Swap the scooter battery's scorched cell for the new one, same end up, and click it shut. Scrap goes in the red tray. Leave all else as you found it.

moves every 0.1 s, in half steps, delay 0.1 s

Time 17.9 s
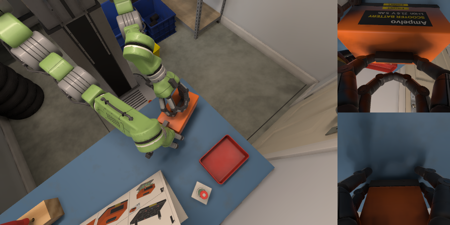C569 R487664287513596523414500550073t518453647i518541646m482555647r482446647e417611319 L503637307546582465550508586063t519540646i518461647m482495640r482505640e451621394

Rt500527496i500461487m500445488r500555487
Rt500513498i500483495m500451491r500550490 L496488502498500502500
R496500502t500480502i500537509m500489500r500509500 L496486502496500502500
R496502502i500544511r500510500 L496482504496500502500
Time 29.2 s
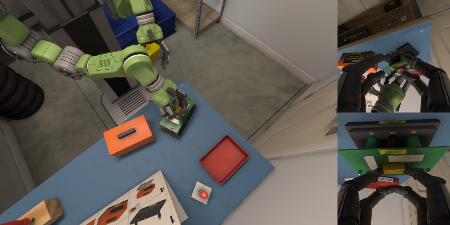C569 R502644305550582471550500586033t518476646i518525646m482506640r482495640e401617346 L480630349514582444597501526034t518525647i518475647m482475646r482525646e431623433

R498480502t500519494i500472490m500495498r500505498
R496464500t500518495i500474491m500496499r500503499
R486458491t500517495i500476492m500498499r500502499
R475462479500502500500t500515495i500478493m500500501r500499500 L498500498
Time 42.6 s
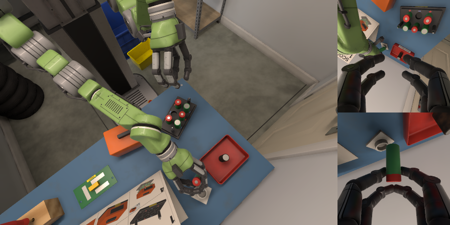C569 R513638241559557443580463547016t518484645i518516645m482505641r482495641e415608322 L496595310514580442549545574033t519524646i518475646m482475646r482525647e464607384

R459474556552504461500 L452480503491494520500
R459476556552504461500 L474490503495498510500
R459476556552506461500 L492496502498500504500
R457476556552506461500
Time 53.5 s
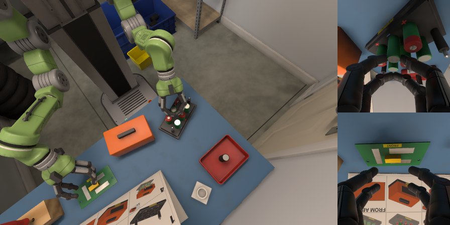C569 R414650239534582453581500559055t518464646i518535646m482536646r482464646e372632335 L496648306513583446597502526019t518517645i518482645m482495640r482505641e453630400

hold
R509514488 L500498502498500500500t500479490i499532483m500520489r500480488
R517530477 L500498502496500498500t500492498i500512496m500507497r500493497
R515538479 Lt500501500i500500501m500499500r500501500
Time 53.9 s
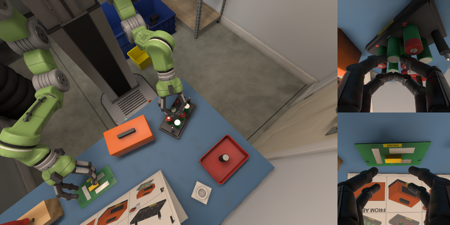C569 R415653238534582454581500559055t518464646i518535646m482536646r482464646e373632334 L496649306514582445596502526019t518517645i518482645m482494641r482505641e453631401

R511536485500500498500t500503500i500498500m500498500r500503500 Lt500501500i500499500
R504530492t500508500i500492500m500492500r500508500 Lt500501500i500499500m500499500r500501500
R500526500t500512500i500488500m500488500r500512500 L500496502t500501500i500498500m500499500r500501500
R500514502t500512500i500489500m500489500r500512500 L500480504t500505500i500496500m500493501r500507501
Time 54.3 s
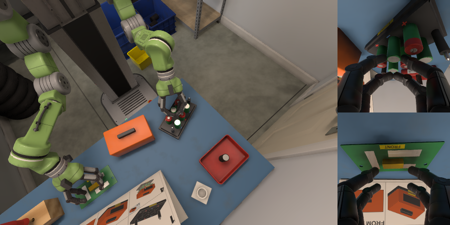C569 R417660234534582454580499559046t518469646i518531646m482532646r482468646e373633333 L496649306514582444597501526024t518519646i518480646m482492641r482507642e453631402

Rt500503499i500496499m500496499r500505499 L500466506t500507500i500494500m500488503r500513503
Rt500512496i500482494m500483495r500517494e500498500 L500474506t500505500i500496500m500487504r500514504e507502488
Rt500524490i500466485m500469486r500531486 Lt500501500i500499500m500490503r500511503
Rt500531485i500457477m500462479r500537479 Lm500493502r500507502e511524483
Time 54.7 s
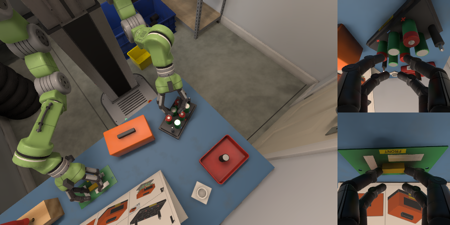C569 R417662234534582454580500559035t518474646i518525646m482517643r482484643e373633333 L496644307514582444596501526035t518526646i518475646m482481645r482519645e454631400

Rt500530486i500459478m500475486r500524486 Le513530479
Rt500531487i500459480m500482491r500518491 Lm500497501
Rt500529488i500460481m500484493r500516493 Lt500500501e513534477
Rt500528490i500462483m500485494r500515494 L500494506t500504501i500496501m500496501r500504501
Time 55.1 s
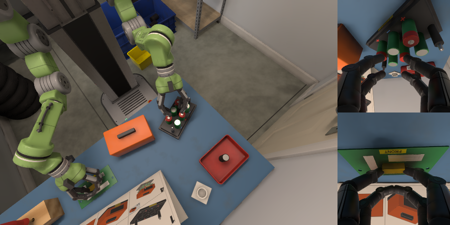C569 R417662234534582454580500559033t518476645i518525645m482505639r482495639e373633334 L496644307514582444597501526034t518525646i518475646m482476646r482524646e454631400

Rt500525491i500464485m500487494r500513494 L499478524500496500500t500509500i500491500m500491500r500510500
Rt500523492i500467487m500489495r500511495 L500462546500492500500t500514500i500485500m500486500r500515500
Rt500520493i500470489m500493497r500507497 L499462558500490500500t500517500i500483500m500482500r500518500
Rt500518494i500473491m500496498r500504498 L499474560502490502500t500518500i500481500m500481500r500519500
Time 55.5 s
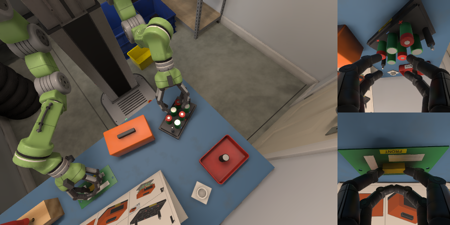C569 R417662234534582454581500559033t518476646i518525646m482506641r482495640e373633334 L496640311516582445596501529050t518533647i518468647m482468647r482532647e453631402

Rt500516495i500476492m500498499r500502499 L501486560502492502500i500487500
Rt500515496i500478494m500500499r500500499 L501494558502494500500
Rt500514496i500479494m500501500r500499500 L501498558502492500500
Ri500480494 L499502558502492500500
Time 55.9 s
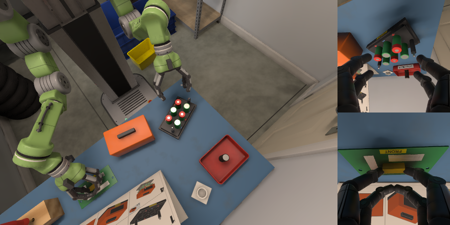C569 R417662235534582454581500559034t518475647i518526646m482507641r482493641e373633333 L496636326519582446593502535085t518551647i518450647m482450647r482551647e448631411

Rt500513496i500481494m500501501r500499501 L499506558500492500500
Rm500502501r500498501 L499510556500492500500
Ri500482495 L499516554502492500500
L499520552502492500500
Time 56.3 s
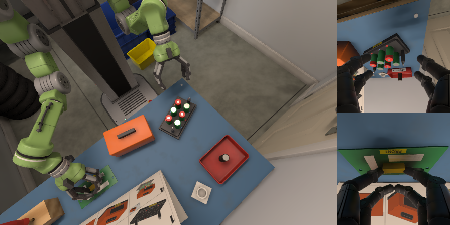C569 R417662235534582454581500559034t518475647i518526647m482508642r482492642e373633333 L496637337522582447591502540086t518551647i518450647m482449647r482551647e443632418

Rt500512496 L500522546502494500500
L500520536502494500500
Rt500513496 L501512520
L500504508
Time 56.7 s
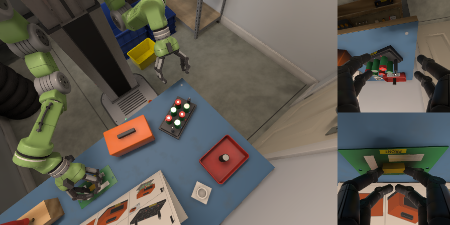C569 R417662235534582454581500559034t518475647i518526647m482509642r482491642e373633333 L497642347524583450589501545086t518551647i518449647m482449647r482551647e436633425

Ri500481494m500499500r500501500
hold
R500496502
R500482502
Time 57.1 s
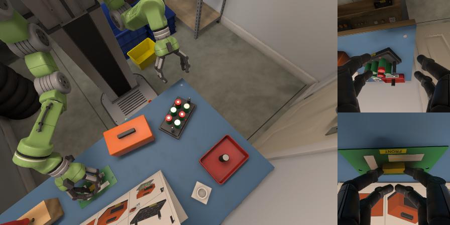C569 R417662235534582454581500559034t518475647i518526647m482509642r482492642e373633333 L497642347525583450589501546086t518551647i518449647m482449647r482551647e436633425

R500458500
R506428502500496500500
R516404507500492500500t500512496i500482494m500501500r500499500
R529392514500490500500
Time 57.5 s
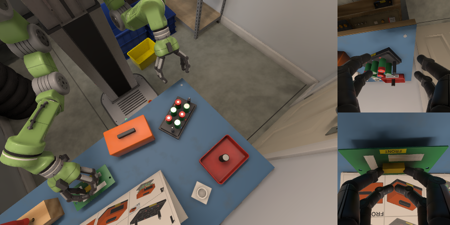C569 R418651235535582454579500561034t518475647i518526647m482508642r482492642e374631331 L496642347525583450589501546086t518551647i518449647m482449647r482551647e436633425

R545396524500488500500
R566422548500486500500
R585456569502486500500t500514496i500481494m500499500r500501500
R596482581502488500500i500480494
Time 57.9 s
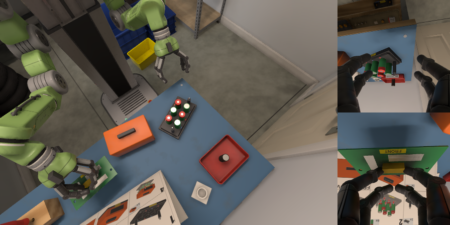C569 R430632242539582457574500567034t518475647i518525646m482509642r482491642e378623327 L496642347525583450589501546086t518551647i518449647m482449647r482551647e436633425

R600492587500488500500
R599498589500488500500
R598500587500486498500i500481494
R596504587502486498500
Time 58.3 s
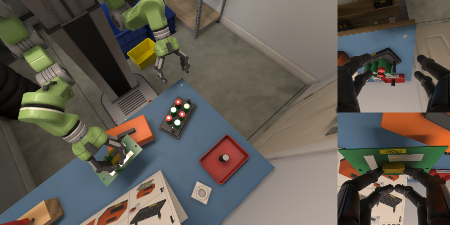C569 R454631263543582461567500574034t518475647i518525646m482508642r482492642e385623335 L497642347525583450589501546086t518551647i518449647m482449647r482551647e436633425

R596504587502488500500t500513496i500482495m500501500r500499500
R595504589500488500500
R595508589500486498500t500512496i500483495m500502500r500498500e537502520
R593510589500486498500e541504518 Le502502498
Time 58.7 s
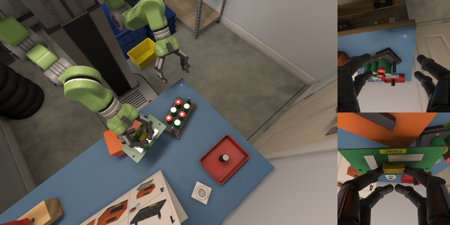C569 R476633282546582466560500580035t518475647i518526647m482509642r482491642e393623339 L497642347525583450589501546086t518551647i518449647m482449647r482551647e436633425

R589514589500488498500
R588512587500488498500t500514496i500480494m500498500r500502500
R580514578502488500500t500515495i500478493m500496499r500504499
R561512561502492500500t500516495i500477492m500495498r500505498
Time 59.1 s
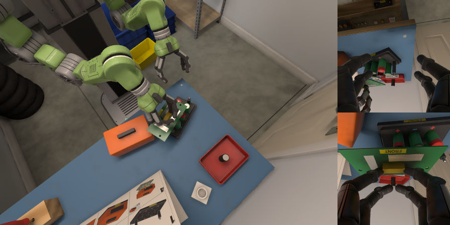C569 R496636300548582470552500585034t518475647i518526647m482509642r482492642e403622343 L497642347525583450589501546086t518551647i518449647m482449647r482551647e436633425

R540506542500494498500t500515495i500478493m500498499r500502499
R517502521t500514496i500480494m500501500r500499500
R502498506t500513496i500481494
R496498500m500502501r500498501
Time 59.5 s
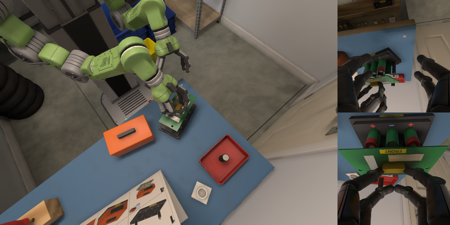C569 R502637306550582471550500586034t518475647i518526647m482508641r482492641e405621345 L497642347524583450589501546086t518551647i518449647m482449647r482551647e436633425

Ri500482494
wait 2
R496498500
hold
R496498498
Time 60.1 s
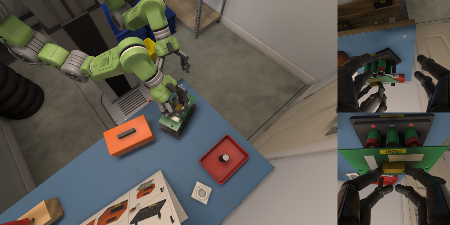C569 R502637306550582471550500587034t518475647i518526647m482509642r482491642e405621345 L497642347524583450589501546086t518551647i518449647m482449647r482551647e436633425

hold
hold
hold
R496508502502500500500e490492501 Le496486504
R496518502e486496501
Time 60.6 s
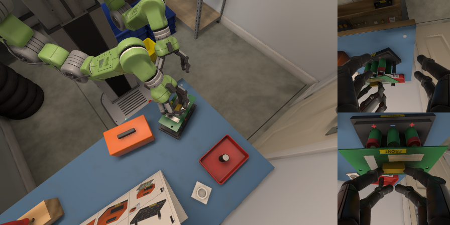C569 R502637305550582471550500587034t518475647i518526647m482509642r482491642e405621345 L497642347524583450589501546086t518551647i518449647m482449647r482551647e436633425

R496520502e490506501
R496520502
R498516500
R498516500
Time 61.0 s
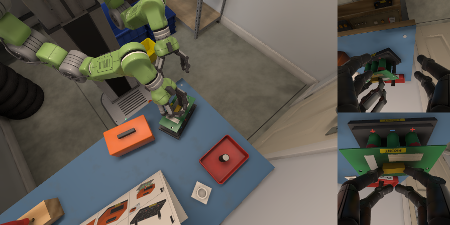C569 R501642305550582472550499587034t518475647i518526647m482509642r482491642e403622345 L497642347524583450589501546086t518551647i518449647m482449647r482551647e436632425

hold
hold
hold
R498500502
R498500502502500500500t500506498i500490498
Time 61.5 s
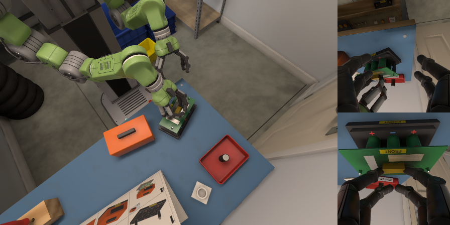C569 R501644305550582472550499587034t518475647i518526647m482509642r482491642e403622345 L497642347524583450589501546086t518551647i518449647m482449647r482551647e436632425

R498500502502500502500t500501500i500500501
R498500500t500499500i500501500m500501500r500499500
Rt500499500i500502500m500502500r500498500
Rt500498499i500502499m500503500r500497500
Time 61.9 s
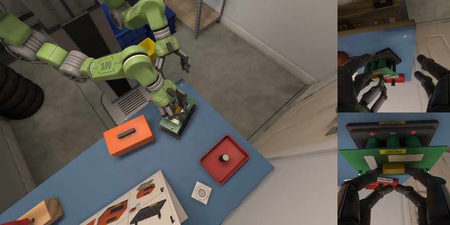C569 R501644305549583473550499587038t518473647i518527647m482510642r482491642e403622345 L497642347524583450589501546086t518551647i518449647m482449647r482551647e436632425

Rt500497500i500502500m500504501r500496501
Rt500492500i500507500m500516503r500484503
Rt500492500i500508500m500520504r500480504
R496488500t500495500i500506500m500518503r500481503
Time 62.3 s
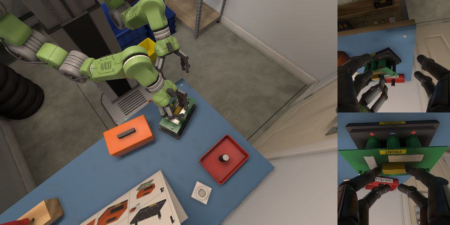C569 R501644305549583473550499587051t518466647i518533647m482523645r482478645e403622345 L497642347524583450589501546086t518551647i518449647m482449647r482551647e436632425

R494472500i500502500m500511502
R484466491r500494501
R469470474m500503500
R450470457500502500500r500498500 L490496491
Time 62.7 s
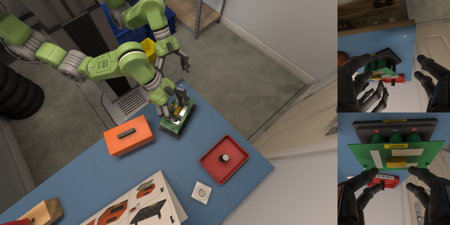C569 R499639304549583473550499587055t518465647i518535647m482533647r482467646e403620344 L497642347524583450589501546086t518551647i518449647m482449647r482551647e436632425

R429468442500504500500r500499500 L475494473
R417464432500504500500 L459490450500502500500
R412468425500504500500 L440486427
R410472423500504500500 L429482412498502498500
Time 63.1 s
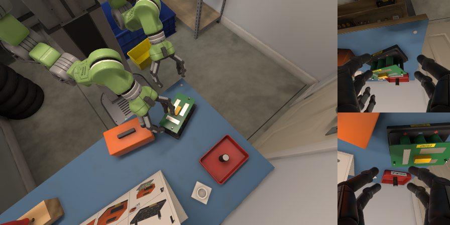C569 R481631289549582471552499585054t518465647i518535647m482535646r482465647e394620340 L488641337524583450589501545086t518551647i518449647m482449647r482551647e440632423

R410476423500504500500 L423480406
R408478423500506500500 L421480402498504500500
R408480425 L421480402
R408482425500504502500e475496475 L421480404498504500500
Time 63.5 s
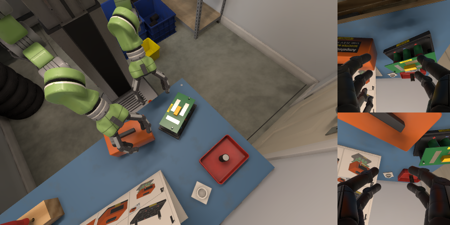C569 R461626272548582470555498584054t518465647i518535647m482535646r482465647e387619336 L472637316524583449590500544086t518551647i518449647m482449647r482551647e445631409

R408484423500506502500e477496471 L421480402
R412482425498506500500e477492471 L425480404498504500500
R417482432e480490469 L429482410
R431486444500504500500 L440484427
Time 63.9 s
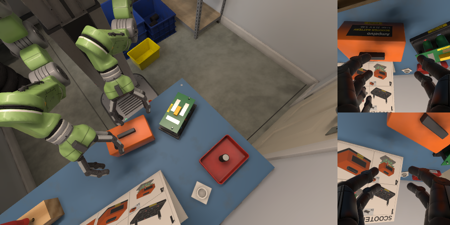C569 R444623258548582468557498582054t518465647i518535647m482535646r482465647e383618331 L457633297524582448591500542086t518551647i518449647m482449647r482551647e444627395

R452490461 L457488448498502500500
R473492479 L476492471
R490494495
L502498502
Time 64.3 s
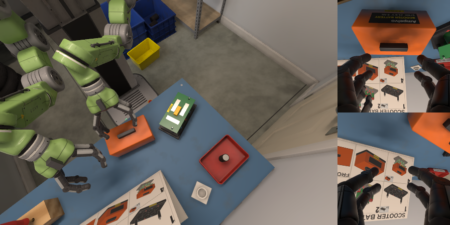C569 R435622250547582468558498581054t518465647i518535647m482535646r482465647e379616326 L448631287524582448591499542086t518551647i518449647m482449647r482551647e440623383

hold
hold
hold
hold
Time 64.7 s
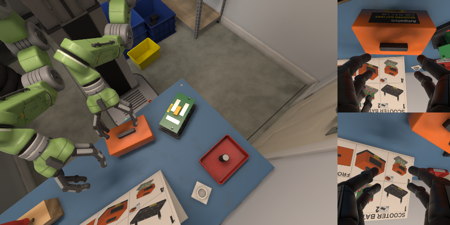C569 R435621250547582468559498581054t518465647i518535647m482535646r482465647e379616326 L448631287524582448591500541086t518551647i518449647m482449647r482551647e440623383

R502498502 L502498502
hold
R502498504 L502498502
hold
hold
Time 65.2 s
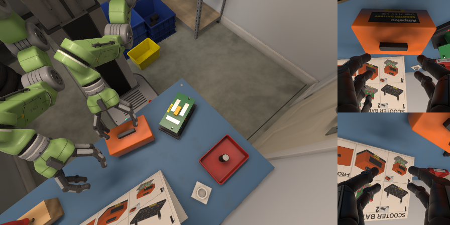C569 R435621250547582468559498581054t518465647i518535647m482535646r482465647e380616326 L448631287524582448591500541086t518551647i518449647m482449647r482551647e440623383

L505516490
L511532479
L511538479
L507534486t500495500i500503500m500503500r500497500
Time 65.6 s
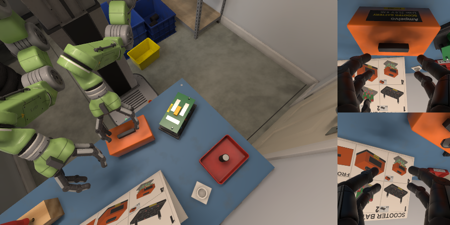C569 R435621250547582468559498581054t518465647i518535647m482535646r482465647e380616326 L450636284524582448591500541086t518551647i518449647m482449647r482551647e441625382

L502530496t500490500i500508500m500509500r500492500
L500526502t500487500i500512500m500512500r500488500
L500514504t500491500i500512500m500512500r500488500
Lt500501500i500512500m500512500r500488500
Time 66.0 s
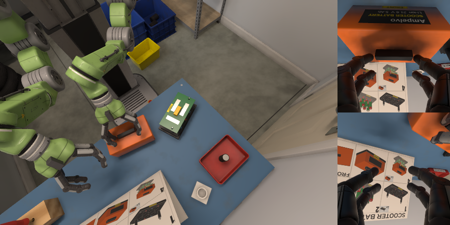C569 R435622250547582468559498581054t518465647i518535647m482535646r482465647e380616326 L450642282524582448591500541070t518542647i518456647m482456647r482544647e441627383

L500500502t500508500i500499500m500512500r500488500
Lt500494499i500509499m500508499r500492499
Lt500478496i500528493m500523493r500477493
Lt500464491i500545485m500536485r500464485
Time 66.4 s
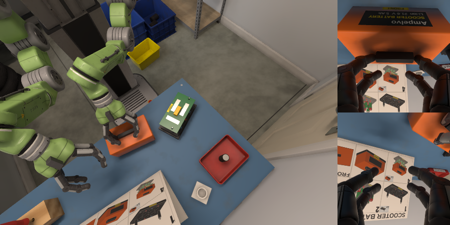C569 R435622250547582468559498581054t518465647i518535647m482535646r482465647e380616326 L450643282524582448591500541066t518542647i518460647m482471646r482530646e441627383

Lt500464490i500548482m500535484r500465484
Lt500460488i500553478m500525488r500475488
Lt500460487m500515493r500485493
Lr500485493
Lm500515492
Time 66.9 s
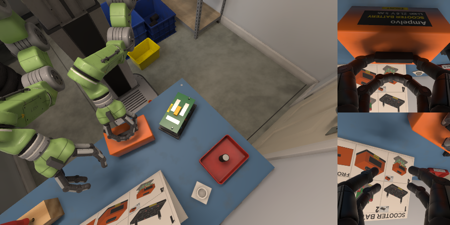C569 R435621250547582468559498581054t518465647i518535647m482535646r482465647e380616326 L450643282524582448591500541063t518539646i518461646m482495638r482505639e441627383

hold
Lt500462488i500552479
hold
L500496504
Li500551480m500514493r500486493
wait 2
L500478502
L502458504t500463489i500550481m500513493
L514436509500492500500
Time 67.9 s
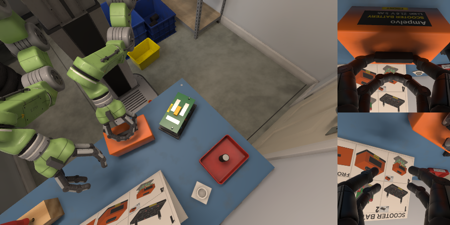C569 R435622250547582468559498581054t518465647i518535647m482535646r482465647e380616326 L450640282524582448591500541063t518539646i518460646m482495639r482506639e441625382

L527418515500484500500
L541398522500476500500t500464489r500487493
L555392529500468500500i500549482m500512493
L578412538502464500500
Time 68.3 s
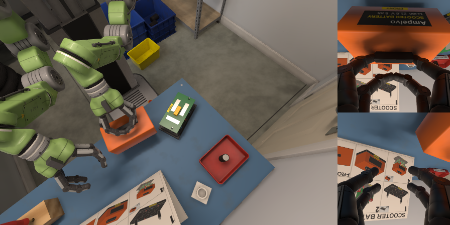C569 R435622250547582468559498581054t518465647i518535647m482535646r482465647e380616326 L456624285529582450586500551063t519539646i518460646m482495639r482506639e441619378

Re500502498 L600442547502464500500r500488493e528460499
L613470556500464500500
L619492558500466500500
L611512556500468500500
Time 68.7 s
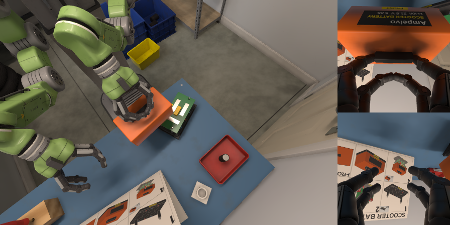C569 R435621250547582468558498581054t518465647i518535647m482535646r482465647e380616326 L476611294541582459570501571063t519539646i518460646m482495639r482506639e447611377

L601524551502470498500
L576526540502476498500
L551522527500482498500
L523512515
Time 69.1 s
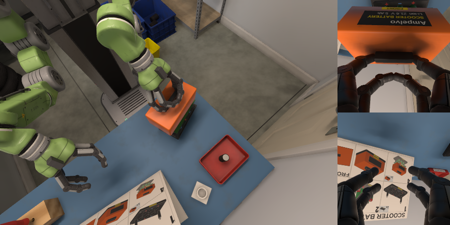C569 R435622250547582468559498581054t518465647i518535647m482535646r482465647e380616326 L499616305548582470553500585063t519539646i518460646m482495639r482506639e454615381

L506504506
hold
L498498502
L500500502
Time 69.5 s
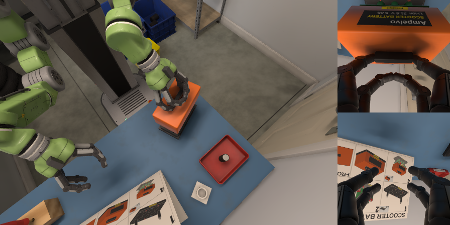C569 R435621250547582468559498581054t518465647i518535647m482535646r482465647e380616326 L501617306550582471551500586063t519539646i518460646m482495639r482506639e454615381

L500512502
L498526504
L498536504
L498538504
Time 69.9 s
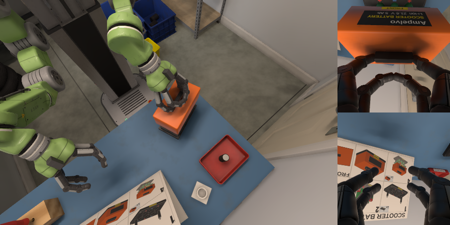C569 R435622250547582468559498581054t518465647i518535647m482535646r482465647e380616326 L501621306550582471551500586063t519539646i518460646m482495639r482506639e454617382

L500542502
L500546502
L500544502
L498538504
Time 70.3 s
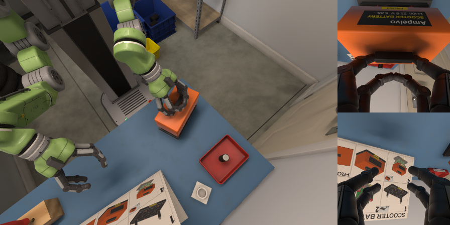C569 R435621250547582468559498581054t518465647i518535647m482535646r482465647e380616326 L501632306550582471551500586063t519539646i518460646m482495639r482506639e453624386

L498528504
L498522502
L500518502
L500516502
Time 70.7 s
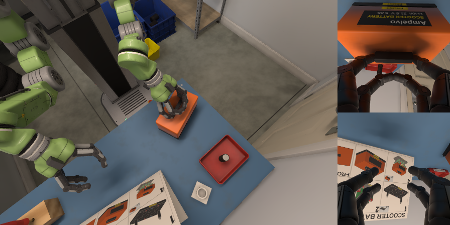C569 R435621250547582468559498581054t518465647i518535647m482535646r482465647e380616326 L501638306550582471551500586063t519539646i518460646m482495639r482506639e452627388

L498518504500500500500
L498524504500500500500
L500526504
L498522502
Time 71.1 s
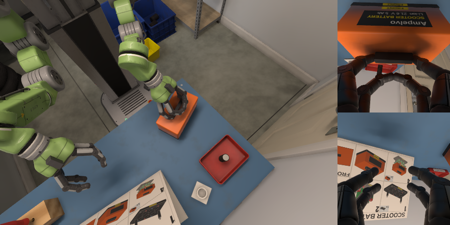C569 R435621250547582468559498581054t518465647i518535647m482535646r482465647e380616326 L501639306551581470550501587063t518539646i518460646m482495639r482506639e452628388

L498514502
L498504502
L498494504
L498486504
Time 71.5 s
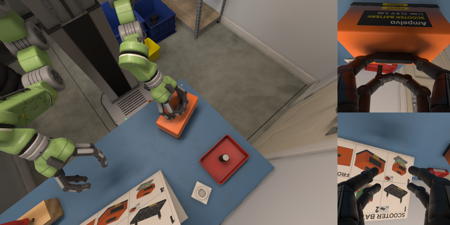C569 R435622250547582468559498581054t518465647i518535647m482535646r482465647e380616326 L501639306550581471550500587063t518539646i518460646m482495639r482506639e452627388

L498486504
hold
hold
hold
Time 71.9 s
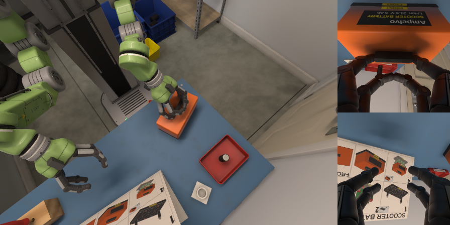C569 R435622250547582468559498581054t518465647i518535647m482535646r482465647e380616326 L501638306550581471550500586063t519539646i518460647m482495639r482506639e452627388

L498490502
hold
L498494502
L498496504
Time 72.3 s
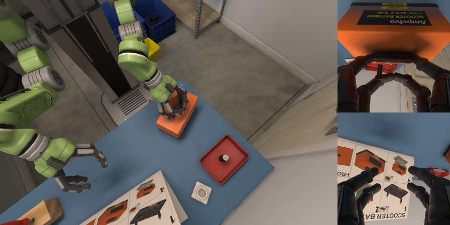C569 R435622250547582468559498581054t518465647i518535647m482535646r482465647e380616326 L501638305550581471550500586063t519539646i518460647m482495639r482506639e452627388

L498500504t500478496i500531493m500507497r500493497
Lt500496500i500506500m500501500r500499500
L498498504t500501500i500499500m500499500r500501500
Lt500501500i500499500m500499500r500501500
